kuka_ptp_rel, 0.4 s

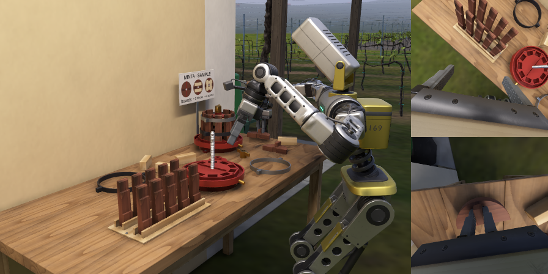R joints 111 87 -121 68 -85 81 -88, 342 -637 50, 0 0 -100, -92 38 0, 17. L joints 81 75 -44 110 -94 104 -149, 429 379 285, 44 0 -90, 0 -100 0, 110. Torso joints 349. Base. Camera 349 1567 598, 13 -96 -26, -99 -14 -1

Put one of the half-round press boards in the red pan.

R: PTP_REL {A1 4.33, A2 5.52, A3 7.67, A4 17.00, A5 -5.91, A6 10.99, A7 12.90}
R: GRIP(0.0)
L: PTP_REL {A1 0.02, A2 -0.09, A3 -0.03, A4 -0.04, A5 -0.05, A6 0.04, A7 0.01}
